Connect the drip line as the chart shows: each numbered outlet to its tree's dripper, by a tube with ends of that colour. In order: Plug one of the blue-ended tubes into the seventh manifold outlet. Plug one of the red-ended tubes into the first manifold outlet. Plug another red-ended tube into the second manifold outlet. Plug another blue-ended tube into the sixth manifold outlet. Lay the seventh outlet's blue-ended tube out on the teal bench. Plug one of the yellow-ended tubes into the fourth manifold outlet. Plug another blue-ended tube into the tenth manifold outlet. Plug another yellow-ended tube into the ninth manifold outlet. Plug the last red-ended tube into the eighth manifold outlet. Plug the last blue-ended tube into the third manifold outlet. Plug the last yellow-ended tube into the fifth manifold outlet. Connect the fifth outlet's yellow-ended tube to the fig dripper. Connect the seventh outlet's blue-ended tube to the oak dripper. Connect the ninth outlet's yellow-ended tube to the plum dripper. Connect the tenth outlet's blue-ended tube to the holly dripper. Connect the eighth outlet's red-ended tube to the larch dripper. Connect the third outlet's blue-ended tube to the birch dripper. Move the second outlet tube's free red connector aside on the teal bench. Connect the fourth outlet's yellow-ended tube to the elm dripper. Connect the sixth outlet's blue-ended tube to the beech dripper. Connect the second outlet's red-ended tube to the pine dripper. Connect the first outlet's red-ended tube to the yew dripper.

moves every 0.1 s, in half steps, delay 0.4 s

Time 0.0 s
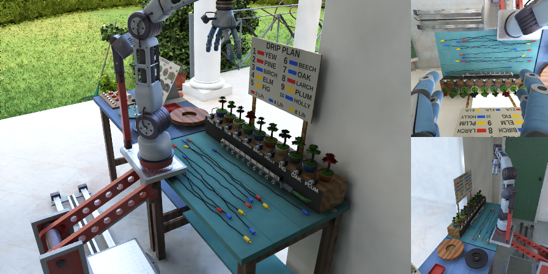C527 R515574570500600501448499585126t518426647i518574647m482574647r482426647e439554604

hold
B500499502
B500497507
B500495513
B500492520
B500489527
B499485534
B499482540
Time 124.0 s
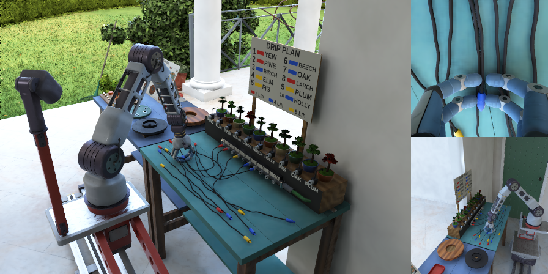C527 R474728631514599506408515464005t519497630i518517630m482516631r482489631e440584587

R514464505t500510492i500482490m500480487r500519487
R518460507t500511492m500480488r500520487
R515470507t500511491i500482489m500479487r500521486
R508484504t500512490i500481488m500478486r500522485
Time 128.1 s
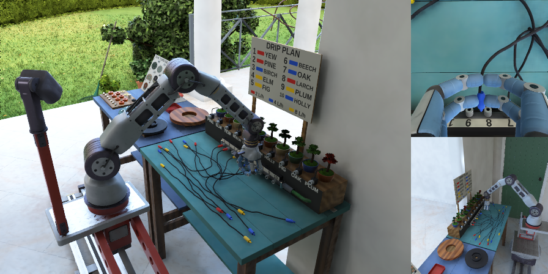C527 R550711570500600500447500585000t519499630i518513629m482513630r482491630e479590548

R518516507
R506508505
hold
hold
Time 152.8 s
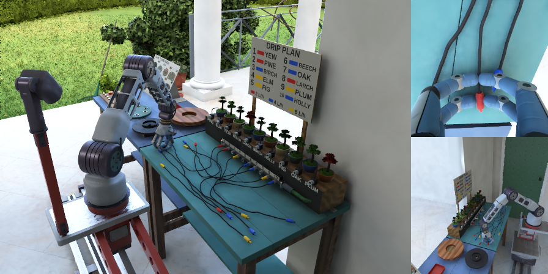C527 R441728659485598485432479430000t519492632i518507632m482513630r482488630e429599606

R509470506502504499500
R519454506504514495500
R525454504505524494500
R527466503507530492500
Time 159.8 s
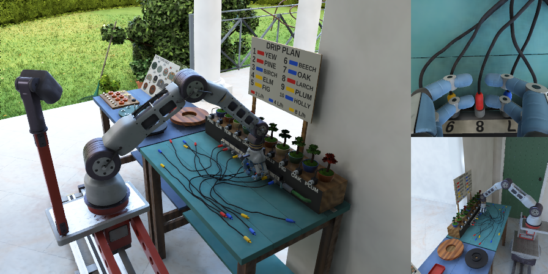C527 R555721583500600500449500586020t519481631i518518630m482517630r482483630e485601556

R487464499500496500500m500500501r500499501
R469448505500492500500m500499500r500501500
R444454519497482500500m500498500
R423478537496472498500
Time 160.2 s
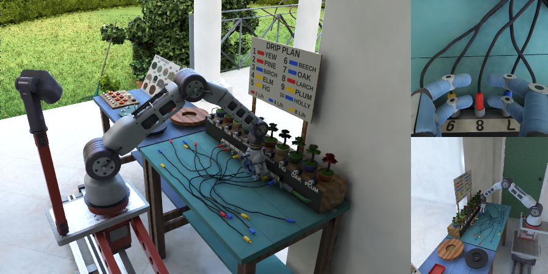C527 R555720583500600500449500586022t519481631i518519630m482520631r482480630e484601556

R410500549496464498500
R406506552496462498500
R406506552496464498500
R406506552498464497500
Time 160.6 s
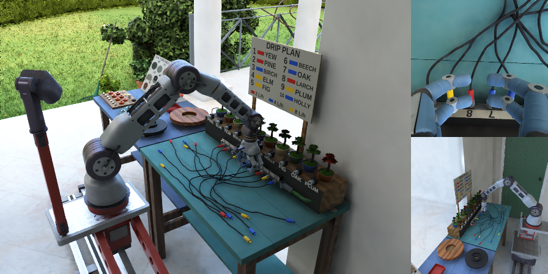C527 R547711586501600499441501581022t519481631i518518631m482519631r482481631e478593556

R406506552498462497500
R406506552498462497500
R406506552498464497500
R406508552498464497500
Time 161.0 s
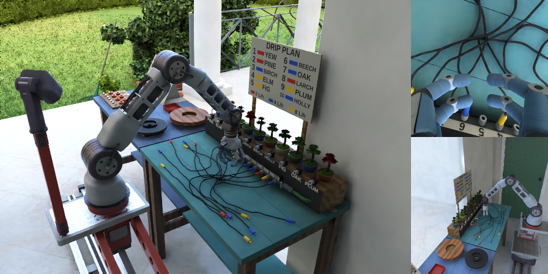C527 R527712597504600497422505562022t519481631i518518631m482519631r482481631e467585562

R406506552499462496500
R406506552499462496500
R406506552499464496500
R406508552500464497500
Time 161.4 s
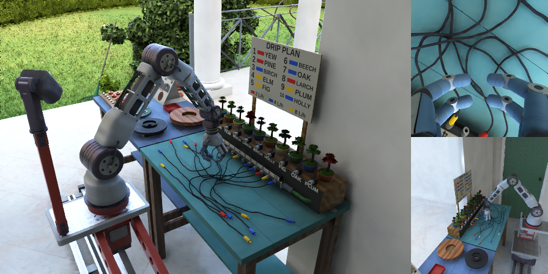C527 R508713608508600496408509538022t519481631i518518631m482519631r482481631e456581568

R405506550500464497500
R405506550500462497500
R405506550502462496500
R408506550502464496500
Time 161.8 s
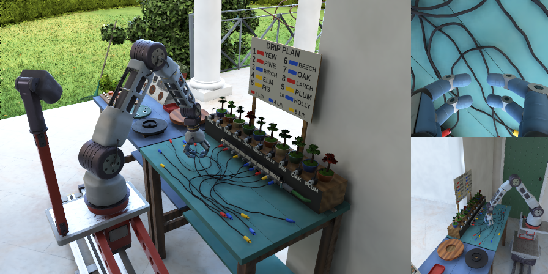C527 R488715619513599498401513511022t519481631i518518631m482519631r482481631e445578575

R407506549502464496500
R407508549502462496500
R408506548502464496500
R416506547502468496500
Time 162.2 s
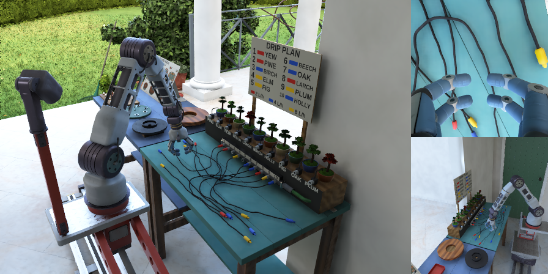C527 R468716630516599503403516484022t519481631i518518631m482519631r482481631e434577580

R433504537502474499500
R455504523502480499500
R477502512
R489502506500496500500
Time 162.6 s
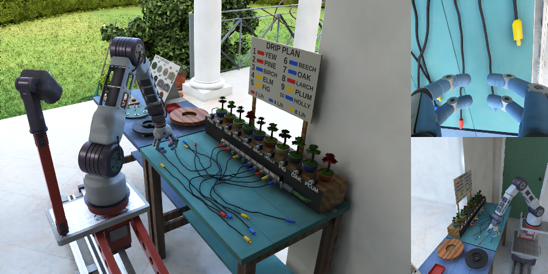C527 R449717641518598508411520459022t519481631i518518631m482519631r482481631e423577586

hold
hold
hold
R503510500
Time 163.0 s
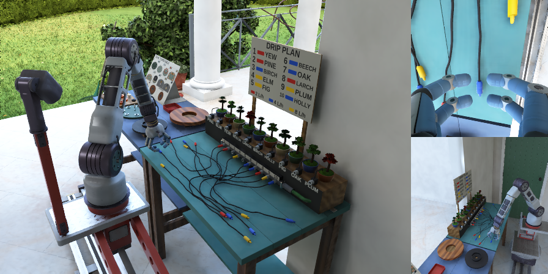C527 R440718645518598511417521449022t519481631i518518631m482519631r482481631e417578588

R504522502
R508534504
R510540503
R508538504500498500500
R505526504
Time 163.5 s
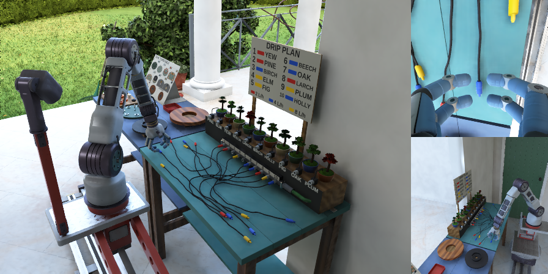C527 R441719646518598511417521449022t519481631i518518631m482519631r482481631e417578589

R503514500
hold
hold
Ri500501501
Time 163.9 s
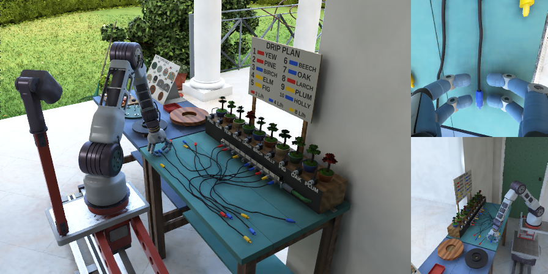C527 R442727646518598511417521448022t519481631i518518631m482519631r482481631e419583594

Rt500502500i500499501m500499501r500502500
Rt500505500i500496501m500496501r500505500
Rr500505500
Rt500504500i500496501m500496501r500505500
Rt500503500i500496501m500496501r500505500
Rt500503500i500496501m500495501r500505500
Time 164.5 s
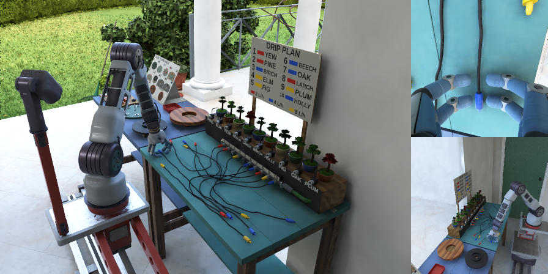C527 R442728646518598511417521448019t519482631i518517630m482517630r482482631e420584595

Rt500504500i500495500m500498500r500500499
Rt500504500i500495500m500501500r500500499
Rt500504500i500495500r500500499
R501502502t500504500i500495500m500501500
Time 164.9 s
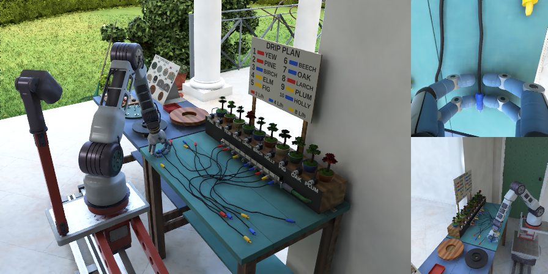C527 R442728646518598511417521448009t519487631i518512631m482512631r482487631e420584595

Rt500504500i500495500
Rt500505499i500494499
Rt500503499i500498499
Rt500507494i500490493m500491495r500510495
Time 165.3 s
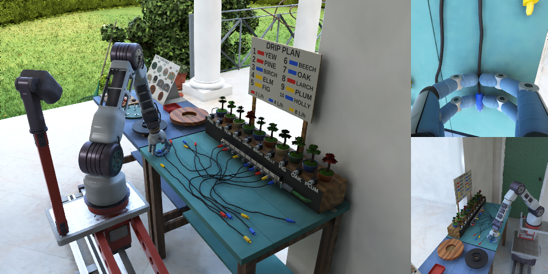C527 R442728646518598511417521448000t519491631i518507631m482512630r482486631e420584595

Rt500513490i500481486m500482489r500518489
Rt499517486i500475480m500477484r500523484
R500500500
R499490498
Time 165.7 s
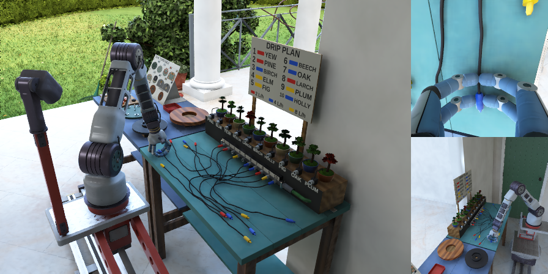C527 R442728646518598511417521448000t519492633i518507632m482513630r482487631e420584595

R499478498501502502500i500476481
R504462499500510503500
R514454502498518504500
R522460506496526508500
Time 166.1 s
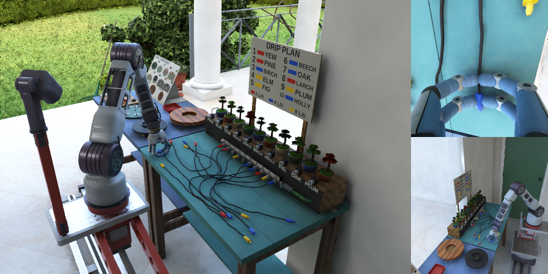C527 R442728646518598510417521448000t518493632i518506631m482511630r482488630e420584595

R530472507496532511500
R534480510496534511500
R534480510496534511500
R534482510497534512500
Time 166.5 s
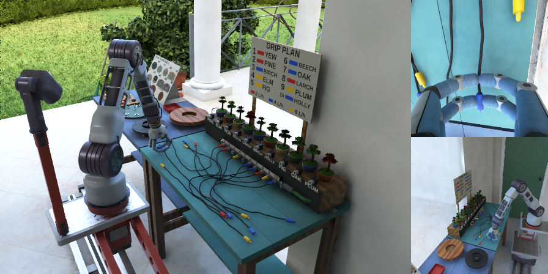C527 R444720646516598509412518456000t518493632i518507631m482511630r482489629e420580591

R538482507497536512500
R542484504498536511500
R547484500499534508500
R555488494500536507500
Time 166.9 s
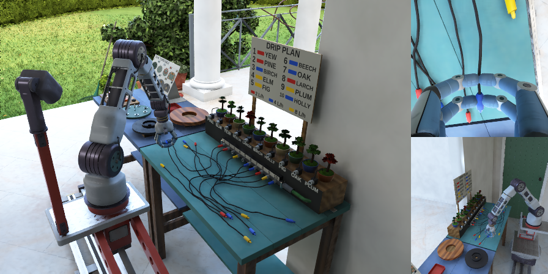C527 R451715648509600502403509478000t518493632i518507631m482511630r482489629e424580589

R562490489501536504500
R568494485501536502500
R571496482500536500500
R575498477500536500500
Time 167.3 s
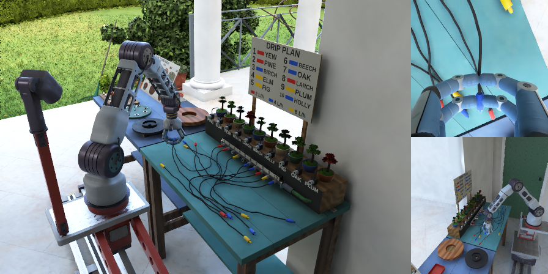C527 R460712648502600500400502504000t518493632i518507631m482511630r482489629e430581589

R577496476500536500500
R577496476500536500500
R575498477500538500500
R577500476500538500500
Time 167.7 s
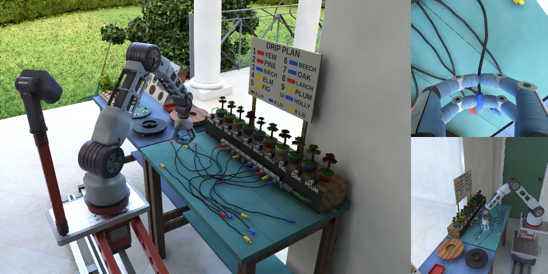C527 R474710645500600500405500531000t518493631i518507631m482511630r482489629e438583586

R577502473499536498500
R577506466499536498500
R577510463502536499500t501516487
R577518456502536499500
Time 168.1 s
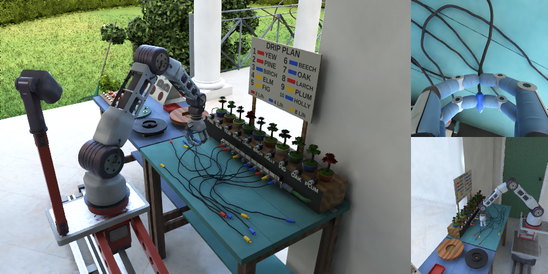C527 R490710640500600500417499556000t518493631i518507631m482511630r482489629e446584583

R575522457500534500500
R566530471500526500500
R556534491499516498500
R538532504
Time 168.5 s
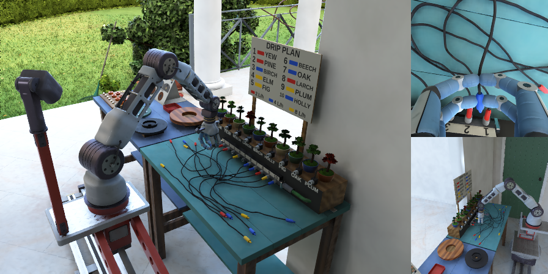C527 R507711632500600500435500576000t518493631i518507631m482511630r482489629e455588580

R524524509
hold
hold
R500500500
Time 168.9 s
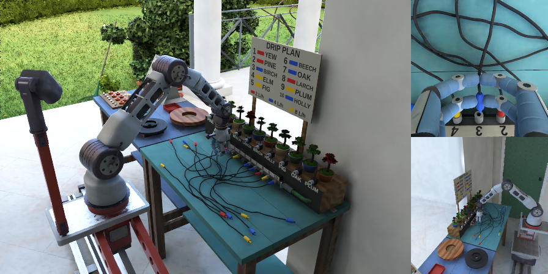C527 R520718627500600500448500586000t519493631i518507631m482511630r482489629e464594579

hold
hold
hold
R505502504501502502500
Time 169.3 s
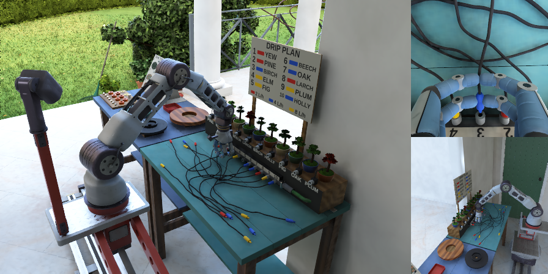C527 R522720628500600500448500586000t519493631i518507631m482511630r482489629e467598581

R512504506
R516504508500502500500
R514502509
R512502509
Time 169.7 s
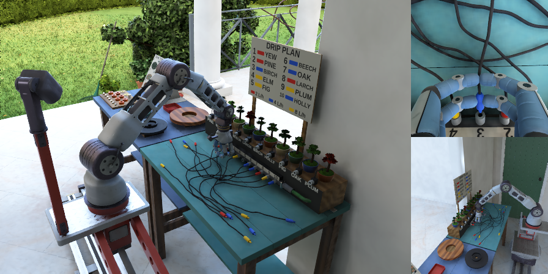C527 R522720628500600500448500586000t519493631i518507631m482511630r482489629e467598581

R512498506
R513496508
R514496509
hold
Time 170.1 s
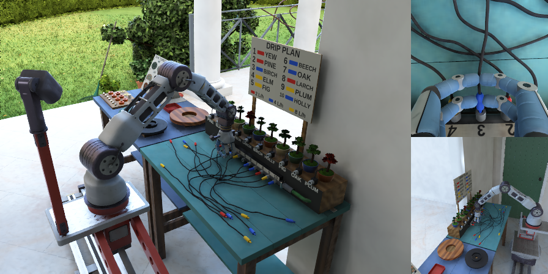C527 R525721630500600500449500586000t519493631i518507631m482511630r482489629e468600581

hold
hold
hold
R501498502
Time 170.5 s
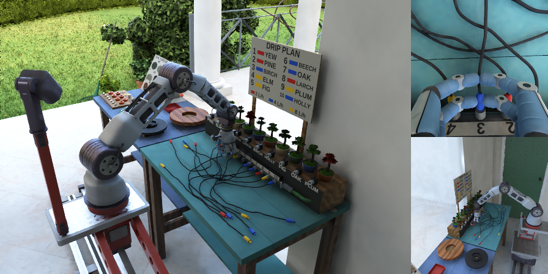C527 R526721631500600500449500586000t519493631i518507631m482511630r482489629e469602582

R497498500
hold
hold
hold
Rt500510491i500483487m500484489r500515490
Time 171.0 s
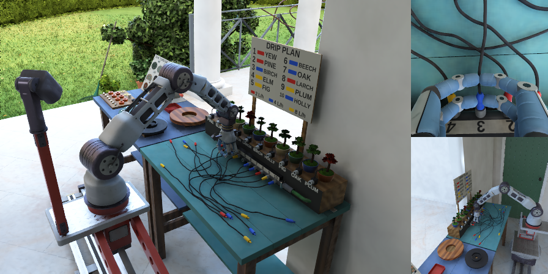C527 R527721631500600500449500586000t519493631i518507631m482511630r482489629e469602582

Rt500498496i500499495m500496496r500503497
Rt500489500i500510499m500506500r500494501
Rt500488500i500513500m500508500r500492501
R499498498i500513502m500509501r500491502
Rt500497500i500506501m500506501r500495501
Ri500501500r500496501
